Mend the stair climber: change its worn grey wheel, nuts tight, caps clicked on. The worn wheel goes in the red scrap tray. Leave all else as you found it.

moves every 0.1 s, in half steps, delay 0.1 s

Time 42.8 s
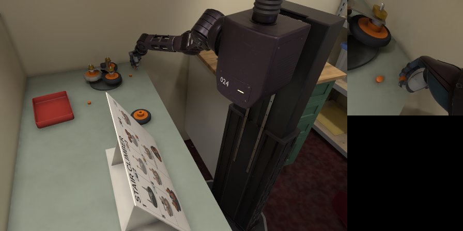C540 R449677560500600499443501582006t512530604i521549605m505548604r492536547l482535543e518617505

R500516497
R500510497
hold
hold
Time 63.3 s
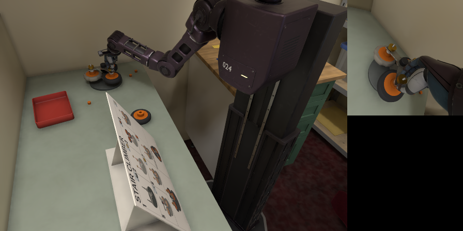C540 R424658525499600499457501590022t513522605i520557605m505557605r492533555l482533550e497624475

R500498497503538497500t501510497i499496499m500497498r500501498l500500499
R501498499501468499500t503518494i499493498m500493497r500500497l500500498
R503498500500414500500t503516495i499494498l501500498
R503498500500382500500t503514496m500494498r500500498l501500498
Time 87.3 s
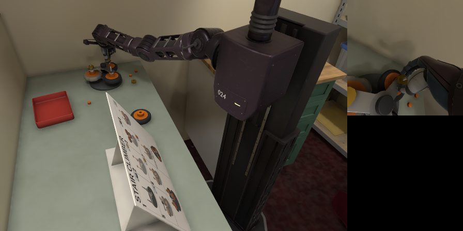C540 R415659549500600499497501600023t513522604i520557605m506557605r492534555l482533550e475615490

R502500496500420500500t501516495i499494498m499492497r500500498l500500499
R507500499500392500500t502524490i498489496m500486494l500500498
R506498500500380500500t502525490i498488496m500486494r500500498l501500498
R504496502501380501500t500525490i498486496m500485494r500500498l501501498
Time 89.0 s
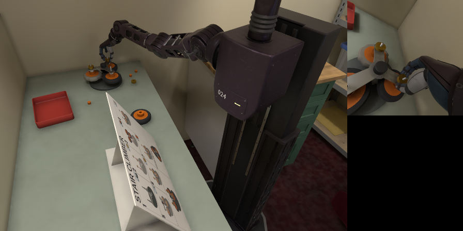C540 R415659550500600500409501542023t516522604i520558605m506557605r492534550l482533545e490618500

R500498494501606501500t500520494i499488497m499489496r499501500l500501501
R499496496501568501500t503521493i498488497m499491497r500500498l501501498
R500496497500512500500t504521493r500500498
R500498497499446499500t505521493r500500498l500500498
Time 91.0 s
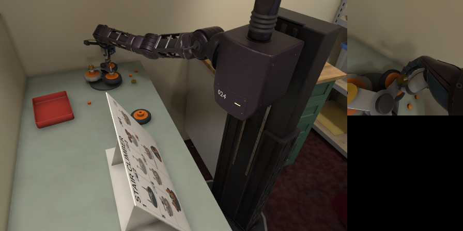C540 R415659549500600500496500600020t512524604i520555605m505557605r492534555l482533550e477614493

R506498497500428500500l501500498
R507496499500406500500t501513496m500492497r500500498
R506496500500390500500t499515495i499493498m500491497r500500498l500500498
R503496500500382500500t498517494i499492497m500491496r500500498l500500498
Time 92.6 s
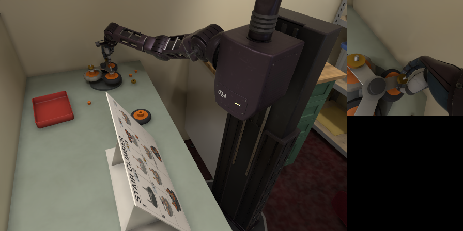C540 R415659549500600499454501589023t513522605i520557605m505557605r492534554l482533549e488619498

R503496497501562499500t501510498i499496499m500496498r500500499l500500499
Rt503518494i499493497m499492496r500500497l501500498
R506498497500476500500t503519493i499491497m499489496
R504498499499436501500t503520493i498490497m499488496r500500498l501500498
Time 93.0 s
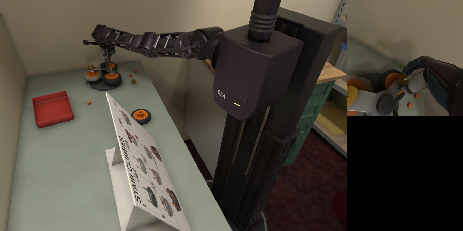C540 R415659549500600500497500600019t513524604i520555605m505558605r491534554l482533549e477613493

R506496500499408501500r500500498l501500498e567542531
R506496500500390500500t499518494r500500498
R504496499501380501500m501491497r500500498l500500498
R503496500501382501500t496518493i499490497r500500498l500500498
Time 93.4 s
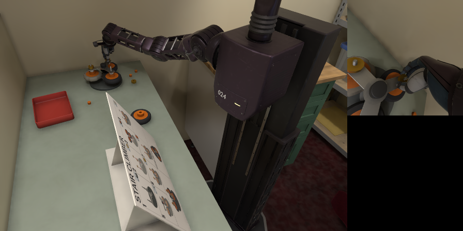C540 R415659549501600499444501583017t517525604i519555605m504555604r492534551l483533547e489620498

R503496500500390503500t496518494
R501496499500420503500t498509498i500495499m500496499
R501496499500460503500t501500500i499500500m499500500r500500501l500500501
R501496499501510501500t500498500i499503500m499502500
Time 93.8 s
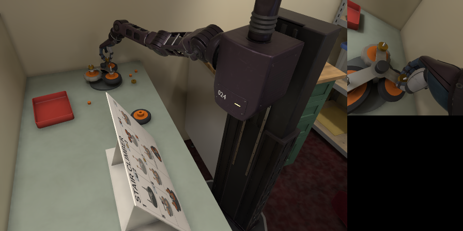C540 R415659549501600500403501525018t517525605i520555605m505555605r492533549l482533545e488613502

R503496497500554500500t500497500i499505500m499504500
R503498497500582500500m500504500
R502498496500602500500m500502500
R500500494501618501500t495504500i501497500m501497500r500500505l500500504
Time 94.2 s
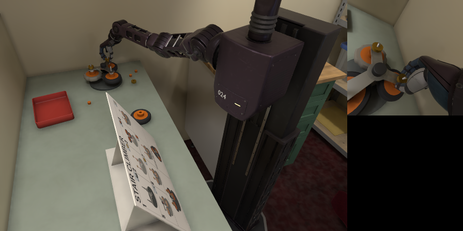C540 R416659550501600500413501550025t518521605i519560605m504559605r492533551l482533546e492618502

R497498494501614501500t495504500i501496500m501496500
R497498494501604501500i501496500m501496500
R499498496500590500500t500504499i500499500m500499500
R503496497500558500500t502512496i499496499m500495498r500501499l501500499
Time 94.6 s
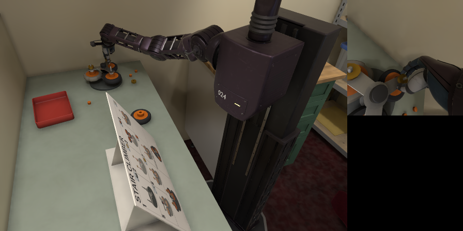C540 R415659549500600500472500596022t513523605i520557605m505557605r492533555l482533550e484617496

R504496499500518500500t504519493i498492497m500491496r500500497l501500498
R501498499500468500500t505521492i499491497m500490496
R503498500500430500500t505521493r500500498l501500498
R503496500499408501500r500500498l500500498
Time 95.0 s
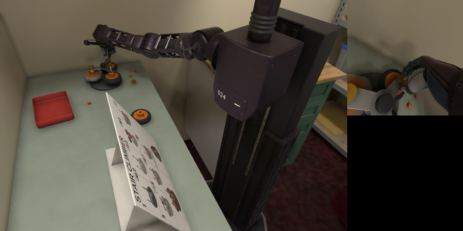C540 R415659549500600500489500599019t513525604i520556605m505556604r492533553l482533548e479615494

R501496499499390501500i499491498r500500498
R500496497500382503500t501521493r500500498l500500498
R499496499500386503500
R499496499501398501500t501520493i498490497r500500498l500501498
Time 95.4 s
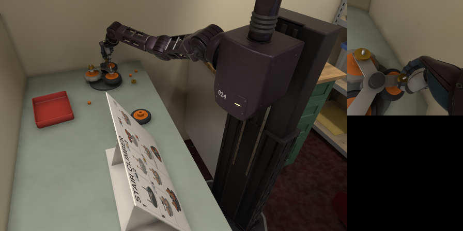C540 R416659549501600499426501567018t515525604i520557605m505555604r492533551l482533546e491619501

R500496497501424501500t500510497i499495499m500496499r500500499l500500499
R499496496501460501500t500501500i501500500m500501500r500500501l500500501
R500496494501506501500t500498500i501503500m500502500
R502498496501552499500t500497500i500505500m500505500
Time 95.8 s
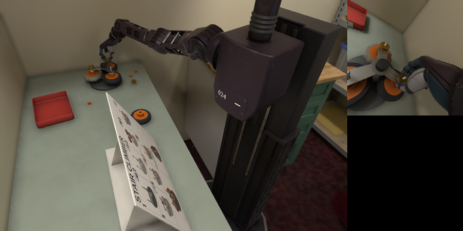C540 R415659550500600499402500521020t516523605i520557605m505555605r492533550l482533545e487612502

R504500496501580499500i500503500
R502500496500600500500i499500500m500502500
R500500494500612500500t498502499i500499500r500500502l500500502
R497498494500612500500t497504499i500496500m500496500r500500505l500500504
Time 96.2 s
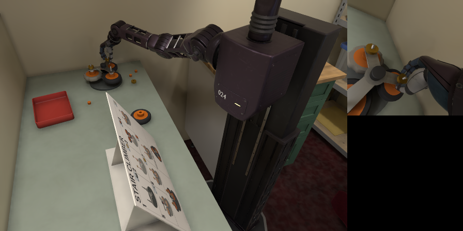C540 R416659549501600500423501563027t515521605i520561605m505559605r492533551l482533546e492618501

R499496496501602501500t498504500i500496500m500496501l500500504
R500498497503592500500t499499500i500496500
R501496499501566499500t501501500i499500500m501500500
Rt501510497i499497499m500496498r500501499l500500499
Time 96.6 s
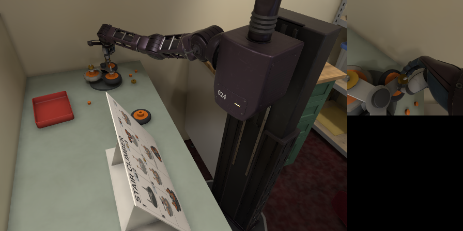C540 R415659549499600500484500599022t512522605i520557605m505557606r492533555l482533550e481615495

R504498496500480500500t502517495i499494498m500493497r500500497l501500498
R504498496500438500500t501513497i500495499m500494498e554540523
R507496499500412500500r500500498l501500498
R506498500499394501500t499512496i499494498m500493497r500500498l500500498
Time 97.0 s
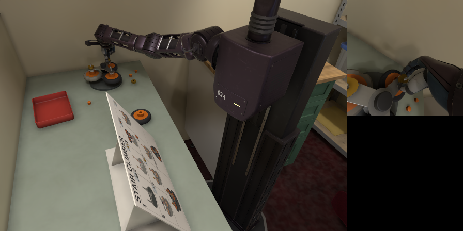C540 R415659549500600500478500598019t514525604i520556605m505557605r492533553l482533548e482616496

R504498499500380500500t499515495i499493498m499492497r500500498l500500498
R503498500500382500500t499517494m499491497r500500498l500500498
R503498500501388501500i499492498r500500498
R501496499500416503500t498517494r500500498l500501498
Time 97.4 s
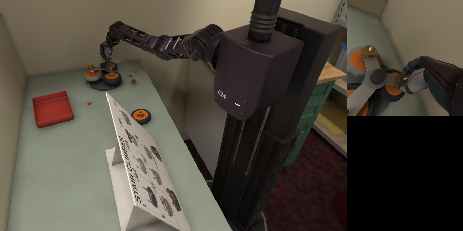C540 R415659549501600500417501555018t515525604i520555605m505556605r492533551l482533546e491618501

R501496499500454503500t497517494r500500498
hold
hold
Rt496517494r499501499l500501499
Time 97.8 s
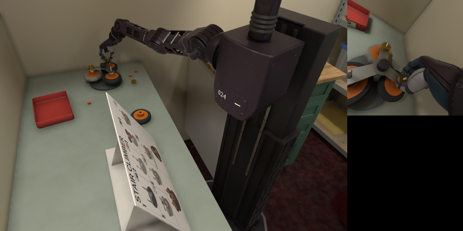C540 R415659549500600500402500520018t515525604i520555605m505555605r492533549l482534544e488612502

Rt497513496i499494499m500494498
R501498499500502500500t499505499i500498500m500498500r501500500l500499500
R501498499500508500500t500499500i500501500m500501500r501499501l500499501
R501498499500536500500t500497500i500503500m500503500
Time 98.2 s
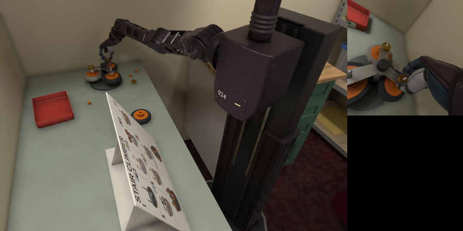C540 R415659549500600500402500520019t515524604i520556605m505556605r492534548l482535543e488612502

R501498499499568499500t500497500i500504500m500504500
R502498496500592500500m500503500
R502498493500608500500
R499500493501618501500t497504500i500495500m501495500r499501507l500499506
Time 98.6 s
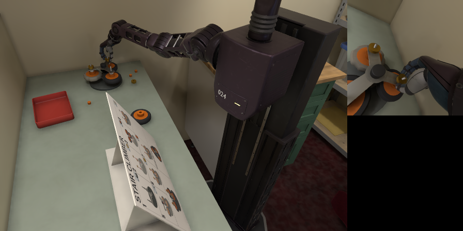C540 R416659550501600500417501556026t516521604i520559605m505560605r493533549l482534544e492618501

R499500496501610501500i500495500
R499498496500600500500i500495500m500495500
R500496497500578500500t500506498i499498499m500498498r500500501
R503494497500542500500t502514496i499495498m499493497r500500498l501500498
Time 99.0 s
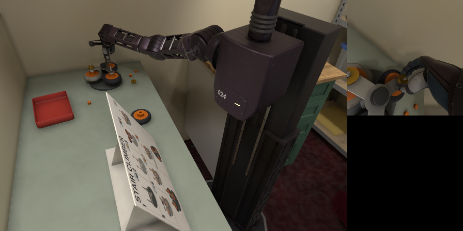C540 R415659549500600500479500598022t512522605i520556606m506557606r492534555l482533550e482616496

R506496497500498500500t503518494i499494498m499491496
R506496497500452500500t503513496i499495499m500493497r500500497
R504496499500422500500t502513496i499494499m500492497l501500498
R506496500500402500500t501515496i499493499m500491497r500500498
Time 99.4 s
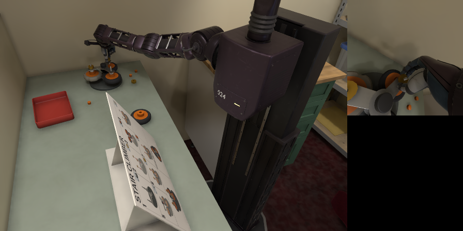C540 R415659549500600500483500599019t514525604i520555605m505557605r492534553l482533548e481616495

R504496499500386500500t499517495i499492498m500491497r500500498l500500498
R504496499500382500500t498519493i499491497r500500498l500500498
R503496500500390503500m500491496r500500498
R501496499500404503500t497515495i499493498m500492497l500500499
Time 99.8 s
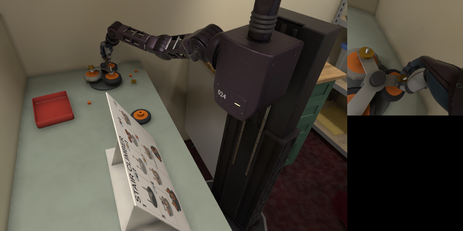C540 R415659549501600500421501562017t517525604i520555605m505556605r492534551l482533546e492618501

R501496499500436503500t499506498i499497499m500497499r500501500
R501496499500476503500t500499500i500501500m500501500r500500501l500500501
R501496499500526500500t500497500i500503500m500503500
R503496497500566500500t499497500i500505500m500505500
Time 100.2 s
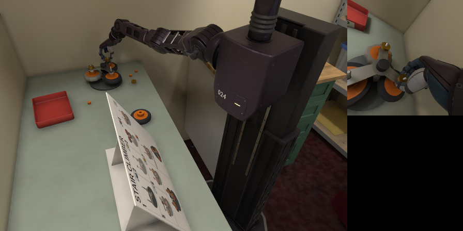C540 R415659549500600500402500521020t518524604i520556605m505556605r492534550l482533545e488612502

R502498496500588500500t499498500
R500500494500604500500m500501500
R500500494500614500500t496504500i499495500m500496500r500500505l500500504
R499498496501610501500i499495500
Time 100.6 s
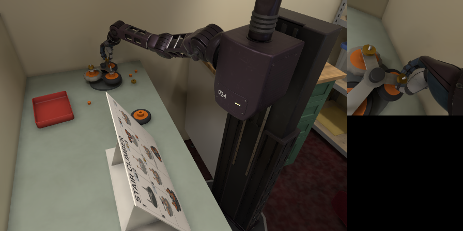C540 R416659549501600499428501569027t517521604i520560605m505560605r492534551l482533546e492618501

R499496496501598501500i500495500m500496500
R500496497500584500500t499501500i500499500m501500500
R503496497500552500500t501509498i499496499m500496499r500500499l500500499
R503496497500512500500t503517494i499492497m500493497r500500497l500500498
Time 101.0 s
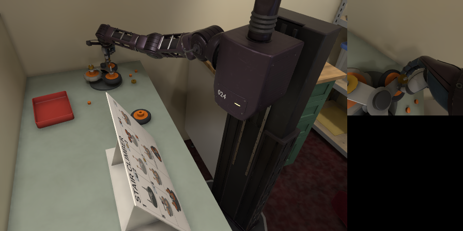C540 R415659549500600499488501599022t512522605i520557606m505557605r492534556l482533550e480614495

R503498497500462500500t504519494m500492497l501500498e531528513
R504498499500426500500t504514496i499494499m500495498r500500497l501501498
R504496499500402500500t504516495i499492498m500493498l501501498
R503498500500386500500t502518494i498491498r500500498l500500498
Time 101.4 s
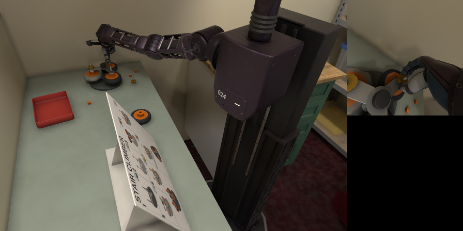C540 R415659549500600499473501596019t514524604i520556605m505556604r492534552l483533547e483617496

R501498499500380503500t501519493i498490497m500493497r500500498l500500498
R501496499500388503500r500500498l500500498
R500496497501398501500t500515495i499492498m500495498
R500496497501432501500t500506498i500497499m500498499r500500501l500500501
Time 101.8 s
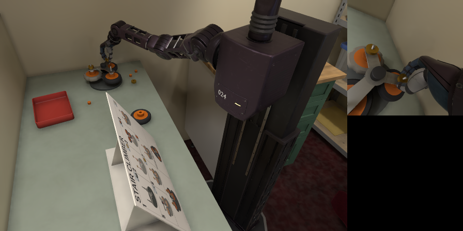C540 R416659549500600499413501548019t515525604i519557605m505555604r492533550l482534545e491618501

R500496497501474501500t500499500i500501500m500501500
R502496496501526499500t500497500i500503500m500503500
R503498494501566499500t499498500i500504500m500504500
R503500494500588500500i500502500
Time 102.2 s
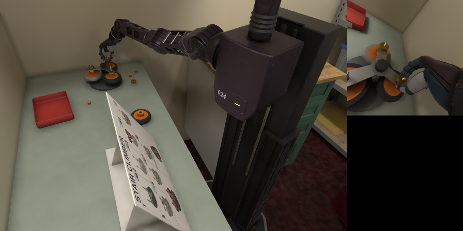C540 R415658550500600500404500528023t516521605i519558605m505556604r492533551l482534546e489614502

R500500494500606500500t500499500
R499500496500618500500t497504500i500496500m500497501r499500505l500499504
R499498496500612500500
R499498496500600500500t498504500i500495500m500496501
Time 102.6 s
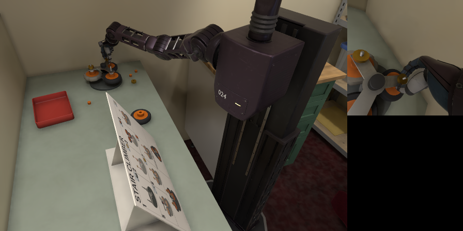C540 R415659549500600499445501583025t515521604i519559605m505559605r492533552l482533547e489619499

R500496497501582499500i500499500m500499500
R503496497503546500500t503511497i500496499m500496498r500501499l500500499
R506496497500502500500t503518494i499493498m500492496r500500497l501500498
R506498497500456500500t503518494i499493498m500491496
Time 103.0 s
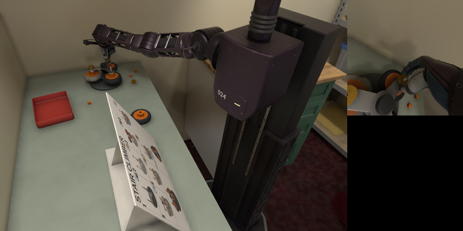C540 R415659549500600500497500600021t512523605i520556605m505557606r491534555l482533550e477613493

R506496500500424500500t501512496i499495498m499493497r500500498l501501498
R506496500500404500500t500514495i499494498m499493497r500500498l501500498
R503496500500386500500t499516495i499493498m500492497r500500498l500500498
R503496500500382500500t498518494i499491498m500492497r500500498l500500498
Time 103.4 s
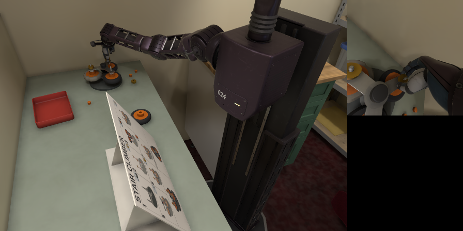C540 R415659549500600499455501589018t516525604i519556605m505556604r491534552l483533547e488618499

R503496500500390503500r500500498l500500498
R503496500500402503500t498515495i499493498m500493498
R501496499500432503500t499506498i500497499m500497499l501500500
Rt500499500i500501500m500501500r500500501l500500501
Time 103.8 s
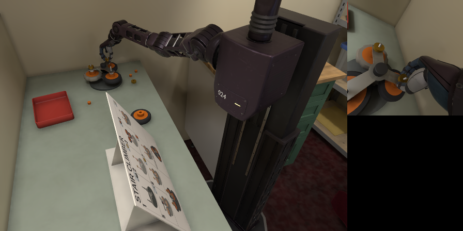C540 R415659549501600499406501534018t516525604i520556605m505556605r492533550l482533545e490615502

R501496499500522500500t500497500i500503500m500503500
R501496499500562500500i500503500m500504500
R502498496500588500500t499499500m500502500
R500498494500602500500e495526483
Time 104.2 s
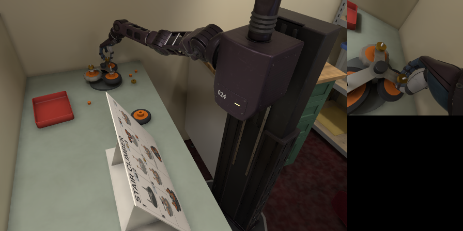C540 R415658550501600499408501539024t516522604i520559605m505559605r492533551l482533545e491615502

R500500494500614500500t497503500i500496500m500496500r500501505l500500505
R499498496501610501500
R499498496503600500500t498501500i500496500m500496500
R500498497501586499500t500504499i500499500m500499500
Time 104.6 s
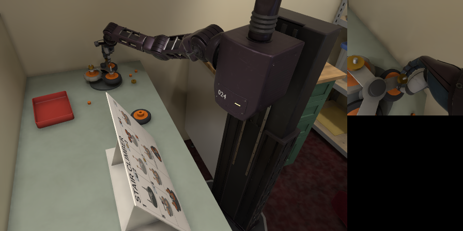C540 R415659549500600499458501591022t514522604i520557605m505557605r492534555l482533549e487618498

R503496497500554500500t501512497i499496499m500495498r500500498l501500498
R504496496500516500500t502519494i499493498m500491497
R503498497500466500500t503517495m500492497r500500497
R504496499500430500500t503513496i499494498m500494498l501500498
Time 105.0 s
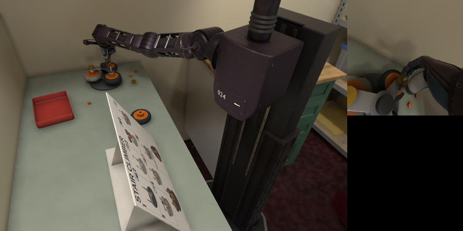C540 R415659549500600500496500600020t512524604i520556605m505556605r492534554l482533549e477613493

R504496499499404501500t503513496r500500498e565540529
R504496499499388501500t501516495i498492498m500493497r500500498l500500498
R501496499500380503500t500517494i498490497r500500498l500500498
R501496499501386501500t500518494m500492497r500500498l500500498
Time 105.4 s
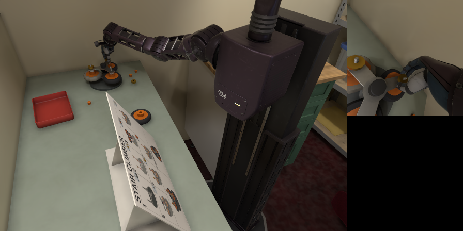C540 R415659549501600499440501580019t515524604i520557605m505556605r492534552l483533547e489620499

R501496499501396501500t500515495i499491497m500494497
R500496497501428501500t500507498i500496499m500497499l501500500
Rt500499500i500501500m500501500r500500501l500500501
R502496496500522500500t499498500i500503500m500503500
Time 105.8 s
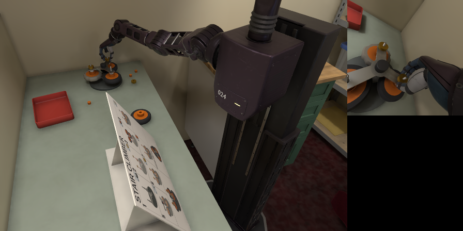C540 R415659550500600500403500524019t516524604i520557605m505555604r492534550l483533545e488613502

R502496496499562499500t499498500i500504500m500504500
R503498494500588500500i500502500
R502500496500606500500
R500502494500618500500t498504500i500496500m501497501r500500505l500500504
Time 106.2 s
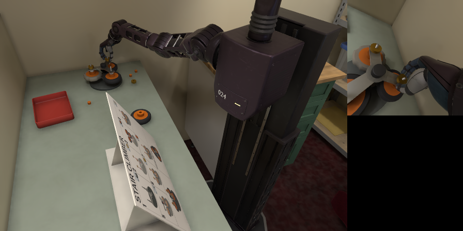C540 R415658550501600499415501553026t515521604i520560605m505559604r492534551l482533546e492618501

R499500496500616500500
R499498496501602499500i500496500m500496500
R500496497501582499500t500504499i500499500m500498499
R503494497501548501500t502513497i499496499m499495498r500500498l500500499
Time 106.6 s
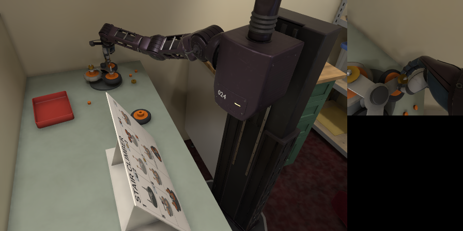C540 R415659549500600499476501597022t512522605i520557605m506557605r492534556l482533550e483617496

R504496499500508500500t503520494i499492498m499492497l500500498
R504498499500460500500t502519494m500491497r500500497l501500498
R506498500500428500500t502517494l501501498
R506498500500404500500t501518493m500491496r500500498l501500498
